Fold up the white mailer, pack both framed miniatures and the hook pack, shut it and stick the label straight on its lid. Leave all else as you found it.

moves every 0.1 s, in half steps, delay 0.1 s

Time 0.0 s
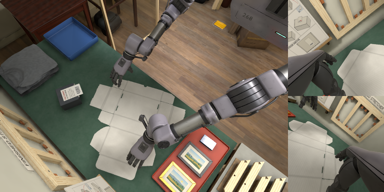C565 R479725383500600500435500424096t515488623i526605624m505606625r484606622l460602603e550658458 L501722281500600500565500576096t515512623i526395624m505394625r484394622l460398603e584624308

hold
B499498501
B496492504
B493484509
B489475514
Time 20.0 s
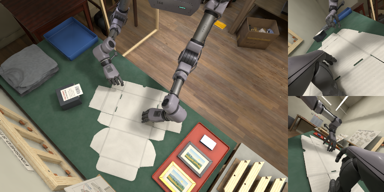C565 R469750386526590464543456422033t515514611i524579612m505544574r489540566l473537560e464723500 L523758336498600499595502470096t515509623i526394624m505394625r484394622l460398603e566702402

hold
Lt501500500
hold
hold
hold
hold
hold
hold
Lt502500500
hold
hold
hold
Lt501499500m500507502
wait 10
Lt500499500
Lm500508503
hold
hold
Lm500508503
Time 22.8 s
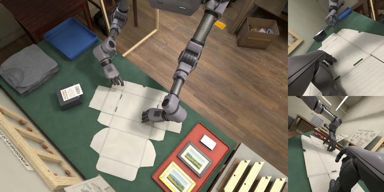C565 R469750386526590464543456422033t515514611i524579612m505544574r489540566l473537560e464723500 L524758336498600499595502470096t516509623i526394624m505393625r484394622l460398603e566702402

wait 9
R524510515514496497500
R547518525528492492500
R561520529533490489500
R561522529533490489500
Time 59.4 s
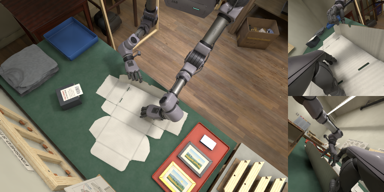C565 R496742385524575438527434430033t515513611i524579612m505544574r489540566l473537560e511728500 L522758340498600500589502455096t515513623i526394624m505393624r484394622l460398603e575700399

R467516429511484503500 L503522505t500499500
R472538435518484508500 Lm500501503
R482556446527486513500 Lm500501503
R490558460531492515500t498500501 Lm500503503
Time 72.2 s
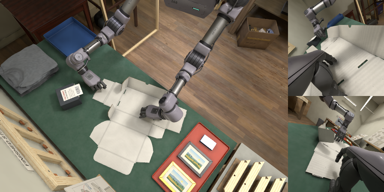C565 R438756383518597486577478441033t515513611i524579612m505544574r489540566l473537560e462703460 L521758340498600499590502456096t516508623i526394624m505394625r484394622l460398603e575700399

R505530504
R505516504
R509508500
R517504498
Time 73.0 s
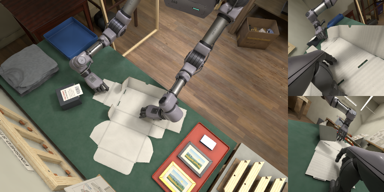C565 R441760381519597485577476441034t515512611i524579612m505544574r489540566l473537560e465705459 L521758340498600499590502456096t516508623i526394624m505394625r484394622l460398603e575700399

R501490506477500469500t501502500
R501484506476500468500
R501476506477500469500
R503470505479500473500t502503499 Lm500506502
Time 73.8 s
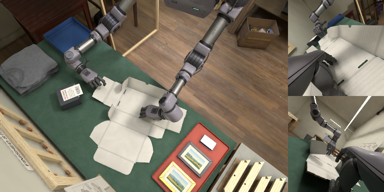C565 R442745381547580464564440451033t516513611i524579612m505544574r489540566l473537560e456699462 L521758340497600499590502456096t516508623i526394624m505394625r484394622l460398603e575700399

R542434489494500494500 Lt500500501
R550438487494498492500
R561450483495488491500
R571462480495480491500 Lt499500500
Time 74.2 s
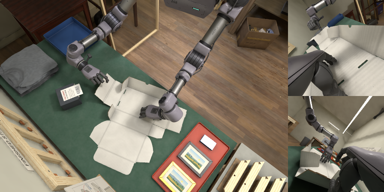C565 R451732378552577463563436455032t516514610i524579612m505544574r489540566l473537560e459704467 L521758340498600499590502456096t516508624i526394624m505394625r484394622l460398603e575700399

R576470477495480491500 Lm500505503
R575472478495484491500
R575476476495490491500
R577482475496492493500t500501500
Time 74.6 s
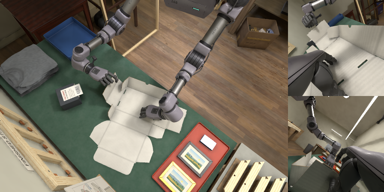C565 R467726373560573467564432465032t516515611i524579612m505544574r489540566l473537560e465706462 L521758340498600499590502456096t515507624i526394624m505393625r484394622l460398603e575700399

R577494475496496493500
R576502473496498493500
R577514475498500492500t499500501 Lm500506502
R566518479496500493500t499499501
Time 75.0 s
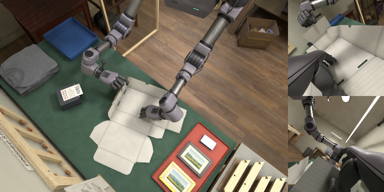C565 R481725368563570467562428468031t516515610i524579612m505544574r489540566l473537560e471710459 L521758340497600499590502456096t515507624i526394624m505393626r484394622l460398603e575700399

R513506500500500500500 Lt500501500
R453486523506500511500t499498500
R418480537508500516500
R413488537508502516500t500498500
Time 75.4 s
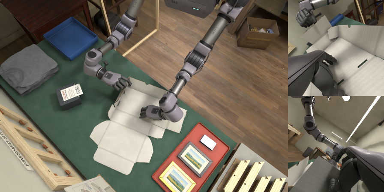C565 R480725368561572468564431467032t515514611i524579612m505544574r489540566l473537560e474711459 L521758340498600499590502456096t515508624i526394624m505393625r484394622l460398603e575700399

R420498536509504513500
R418504537509506513500 Lt501500499
R416512538509506513500
R424516532507506512500t500501500 Lt501500500
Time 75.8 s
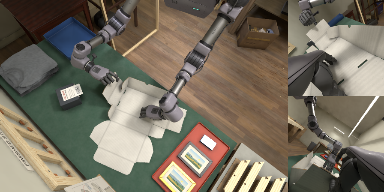C565 R459725376552580471570441460034t515513611i524579612m505544574r489540566l473537560e461704463 L521758340498600499590502456096t516508623i526394624m505393625r484394622l460398603e575700399

R450514522505504509500
R482508512
Lm500506502
R502502504
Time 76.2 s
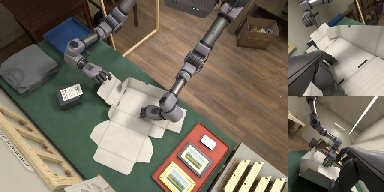C565 R453726378548583471571444458033t515513611i524579612m505544574r489540566l473537560e458702464 L521758340498600499590502456096t516508624i526394624m505393625r484394622l460398603e575700399

hold
hold
hold
hold
Lm500507502
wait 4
Lm500507503
hold
hold
hold
R502498504 L510516510
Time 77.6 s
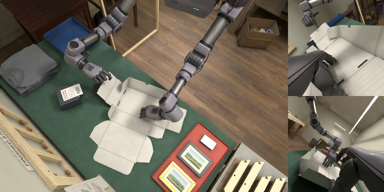C565 R453726378548583472571444458033t515513611i524579612m505544574r489540566l473537560e458702464 L521758340498600499590502456096t516508624i526394624m505393625r484394622l460398603e575700399

R504482503 L508478511
R510466502501500502500 L508434511
R526468493502500504500 L511404512500492500500t499503500m500501500
R540482481504498507500 L521406518502482508500t499504500m500495498
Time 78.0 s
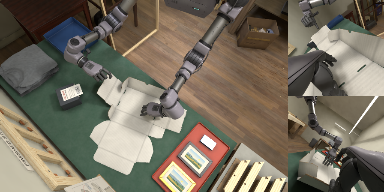C565 R455721378547584472572446457033t515513611i524579612m505544574r489540566l473537560e458702464 L523747342499600499591500458096t516509624i526394624m505400628r484394622l460398603e574702402

R551500482506498506500 L533442532503472514500m500494498
R552508483506498506500 L540470542504468516500
R551512484505498509500 L542488545506466520500t500501500
R550510480505498509500 L541494544504466520500
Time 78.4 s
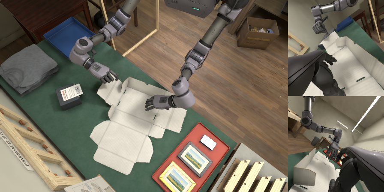C565 R465722374542587476576451457033t515513611i524579612m505544574r489540566l473537560e466706461 L529738350488599500597512478096t515512623i526394624m505394626r484394622l460398603e581714414

R550510480505498509500 L541498539504466520500
R550512483505498509500 L540500542504466520500
R551512482505498509500 L540500545504466520500
R550512483504498507500 L539500543504466520500
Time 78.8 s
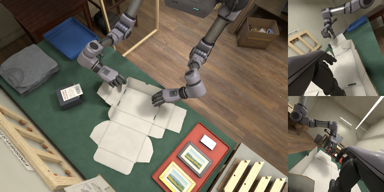C565 R475724371537591480579458456033t515513611i524579612m505544574r489540566l473537560e475710456 L537737358474596497596526503096t515512623i526394624m505394626r484394622l460398603e592723430

R549512481504496507500 L538498541504466520500
R549512481505496509500 L538498541503466519500
R550510480505498509500 L540500542503466519500
R546510484505498509500 L537500539503468519500
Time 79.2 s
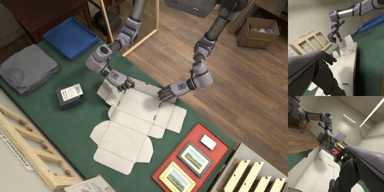C565 R484726367533593483582463457033t515513611i524579612m505544574r489540566l473537560e483711452 L544736365463593492590537524096t515512623i526394624m505394626r484394622l460398603e600727444

R531508490 L523500526502480512500
L508500511
hold
hold
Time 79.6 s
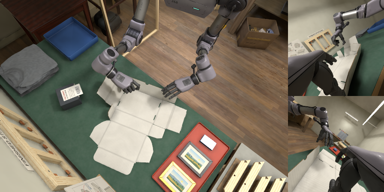C565 R489728366530594484584466457033t515513611i524579612m505544574r489540566l473537560e490712449 L547736370458590488583544534096t515512623i526394624m505394626r484394622l460398603e606727456

L502502499500500500500
hold
R499500498
R497500495
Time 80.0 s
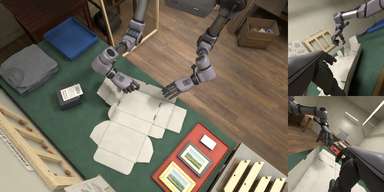C565 R489728366530594484584466457033t515513611i524579612m505544574r489540566l473537560e490712449 L548736370458590488583544535096t515512623i526394624m505394626r484394622l460398603e606727456

hold
hold
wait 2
Rt500499502i500503504m500500503r500499501
Rt500493509i501511511m500503520r500498512l500499504
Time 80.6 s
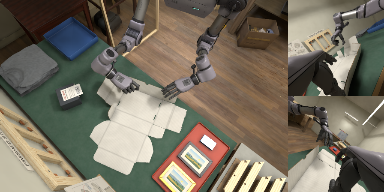C565 R489728365530594484584466457033t515513611i524579612m505544574r489540566l473537560e490712448 L548736370458590488583544535096t515512623i526394624m505394626r484394622l460398603e606727456

Rt500483512i501520512m500523541r500505534l501499523
Rt500478509i502521507m500547544r498539552l496522545
Ri501512502m500557528r495564541l489558539
Ri500505500m500535509r495557518l487562517
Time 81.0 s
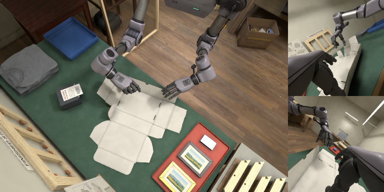C565 R489728365530594484584466457071t515497624i525601625m505565617r489548604l473538587e490712448 L548736370458590488583544535096t515512623i526394624m505394626r484394622l460398603e606727456

Rt500497499m500519500r498526502
Rr499510498l497514495
Rl499505498
hold
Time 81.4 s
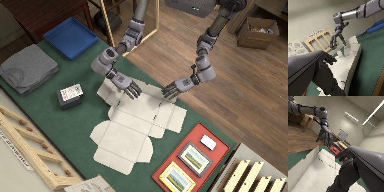C565 R489728365531594484584466457096t515488623i526605625m505605625r484604623l461600604e490712448 L548736370458590488583544535096t515512623i526394624m505394626r484394622l460398603e606727456

Lm500508500r500502500
Lm500535493r502525500l502510504
Li500501500m500556471r505555484l508539504
Lm500548455r504558458l512560482
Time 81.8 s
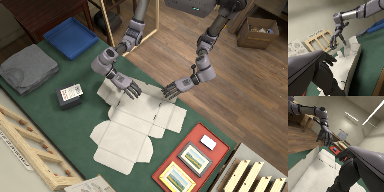C565 R489728365530594484584466457096t515488623i526604625m505606625r484606622l461601604e490712448 L548736370458590488583544535096t515512623i526394624m505408625r485402622l461401605e606727456

Lm500525463r502536447l510549455
Lr500510466l504522458
Lm500502493r500501486
Lm500500495r500500495l500501494
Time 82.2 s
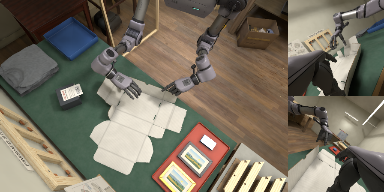C565 R489728365530594484584466457096t515488623i526604625m505606625r484606622l461601604e490712448 L548736370458590488583544535071t515512623i526395624m505457579r489459570l473463565e606727456

Lm500500496l500500496
hold
Lm500500499l500499498
hold
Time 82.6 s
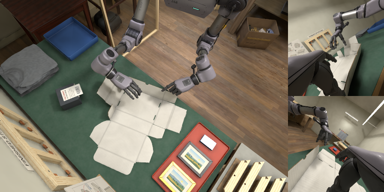C565 R489728365530594484584466457096t515488623i526604625m505606625r484606622l461601604e490712448 L548736370458590488583544535071t515512623i526395624m505457574r489460566l473462560e606727456

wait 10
B500499501
B500491509
B501478520
B502468530
B502469528
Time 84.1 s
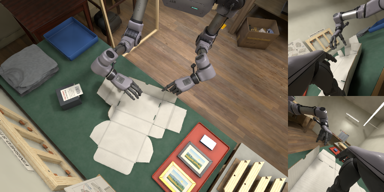C565 R488728364531594486586466461096t515488623i526604625m505606625r484606622l461601604e484712447 L546736372458590486581544539071t515512623i526395624m505457574r489460566l473462560e601727461

B501482516
hold
hold
hold
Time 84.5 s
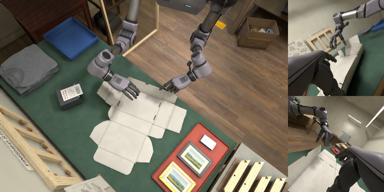C565 R487728364532594487587466464096t515488623i526604625m505606625r484606622l461601604e480712446 L545736373459590485580544541071t515512623i526395624m505457574r489460566l473462560e596727464

hold
hold
L500500500
hold
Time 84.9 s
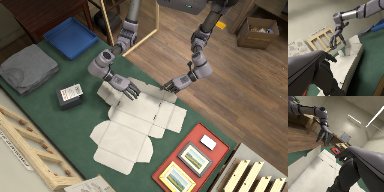C565 R487728363532594487587466464096t515488623i526604625m505606625r484606622l461601604e481712446 L545736372459590485580544541071t515512623i526395624m505457574r489460566l473462560e597727463

hold
hold
hold
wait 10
R505522502504500507500 L501510497500502500500i500503501
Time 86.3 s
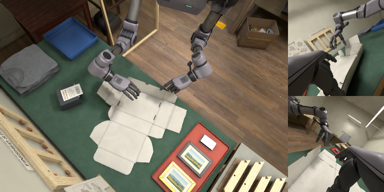C565 R487728363532594487587466464096t515488623i526604625m505606625r484606622l461601604e481712446 L545736373459590485580544541071t515512623i526395624m505457574r489460566l473462560e596727463

R512542501506500515500 L504520495t500496501i499509501
R518554500508500519500 L508524494500504500500t500493501i499511501
R516554500509500520500 L508524494500504500500t500490501i499511500
R513554500509500520500 L504524491500504500500t499490500i499510495
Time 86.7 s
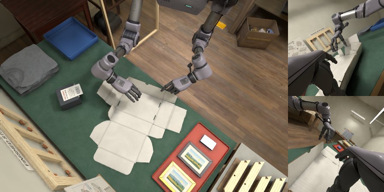C565 R489736364522597491589476462096t515488623i526604625m505606625r484606622l461601604e489713445 L546740372459590486581543539060t515507624i525406626m505457574r489460566l473462560e601728462

R513552500508502519500 L503524494500504500500t499490498i499511491
R514554501508502519500 L503524494500504500500t500490492i500505493
R514554501509500520500 L506524494500504500500t501491491i500504493
R513554500509500520500 L505524493500506500500t500496493i500503494
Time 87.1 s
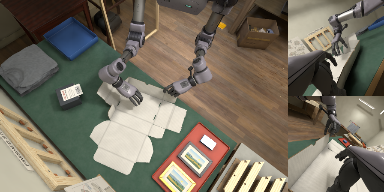C565 R491746364511599496591488461096t515488623i526604625m505606625r484606622l461601604e495713444 L547745370458590487582543537042t515494622i524418618m505457574r489460566l473462560e604728460

R515552499508500519500 L505524493t500496493
R509542500504500512500 L501520493t500494499i500505499m500500499l500500499
R503530501 L498516496t500499499i500499500m500499500
R498524501 L495512496t500500498i500499500m500499500
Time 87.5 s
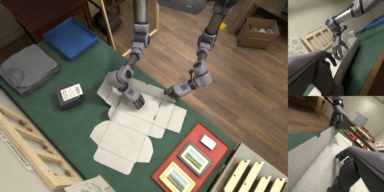C565 R493757364499600501592502461096t515488623i526604625m505606625r484606622l461601604e502712443 L547750369458590488583543535031t516486613i524423612m505457574r489460566l473462559e607728458

R498526501 L496510493m500500501
R499526503 L500506496l500500501
hold
Rm500499503
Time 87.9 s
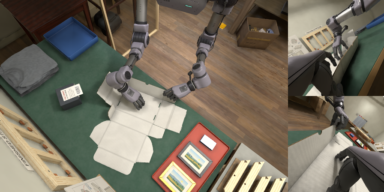C565 R493758364501600498592499462096t515488623i526605625m505607623r484606622l461601604e501713444 L546751368458590488583544535033t516487611i524421612m505456575r489460566l473462559e607728457

Lm500500499
Ri500502499
Rm500499503
Rm500499504
hold
Rt500501500i500504499 L504498500
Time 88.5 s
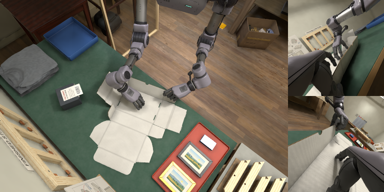C565 R493758364502600498592498462096t515488623i526603625m505607625r484606622l461601604e500713444 L547752368458590488583544535033t516487611i524421612m505456574r489460566l473462560e607728457

R501524502506504508500i500503499
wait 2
L502500499
Rt500501500
Rt500503500
Rt500504500
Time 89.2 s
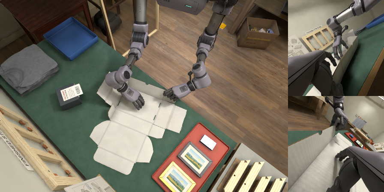C565 R493758364502600498592497462096t515488622i526606624m505607625r484606622l461601604e500713444 L547751368458590488583544535033t516487611i524421612m505456574r489460566l473462560e607728457

hold
Rt500504501
Rm500498502
hold
Rm500497502 L499496494500502500500
L487482466504506498500
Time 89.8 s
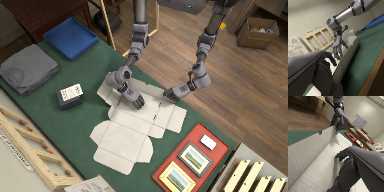C565 R493758364502600498592498462096t515490623i526606624m505607625r484606622l461601604e500713444 L547751368458590488583544535033t516487611i524421612m505456574r489460566l473462560e607728457

L471466441507512496500
L454460439505520502500
L443466458501528506500
R502524508 L441474486498534513500t500499500
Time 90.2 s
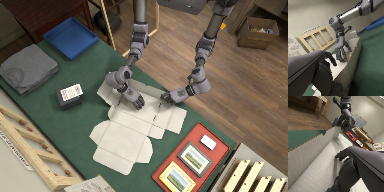C565 R493758363501600498592498461096t516491623i526606624m505608625r484606622l461601604e500713444 L539745358457590496586543527034t516488611i524421612m505456574r489460566l473462560e600726439

L440480507497536515500
Rt499502501m500495502 L443488526500534516500t500498500
L446494538500534516500
L450502551501536515500
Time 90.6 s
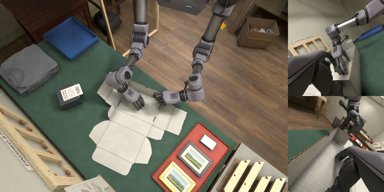C565 R493758363501600498592498460096t516491623i526606624m505608625r484606622l461601604e501713444 L527741359448585506585552504034t515487611i524421612m505456574r489460566l473462560e593724431

Rm500494503 L460512562500536513500
Rt499501500 L474522575502532512500
L487524568503522510500t501499499
Rm500493502 L497496515496502502500
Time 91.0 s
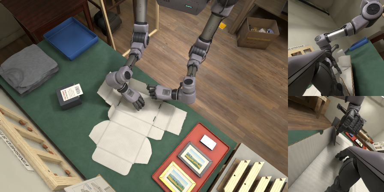C565 R493758363501600498592498460096t516492623i526606624m505609625r484606622l461601604e501713444 L519744373443580519579560485033t515486611i524421612m505456574r489460566l473462560e589724434

Rm500492502 L503462460492482493500
L519442433489470488500
Rm500492503 L535446438490468485500t500501501
Rt499501500m500492503 L553452442491470482500
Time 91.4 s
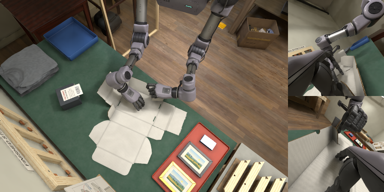C565 R493758363501600498592498460096t516491623i526606624m505608625r484606622l461601604e501713444 L519738366444582510582556490032t516486610i524421612m505456574r489460566l473462560e588723432

Rm500491503 L558464439494474480500
L546492428497480481500
Rm500490503 L528518412500484482500
L515532406499484485500
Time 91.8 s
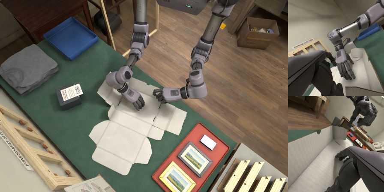C565 R493758363501600498592498460096t516491623i526606624m505608625r484606622l461601604e501713444 L531732350456590496590544504033t516487611i524421612m505456574r489460566l473462560e593721423

Rt499501500m500490503 L513534405499484485500
L513538409499486485500
Rm500489503 L510542408499488485500
L506552413499492485500
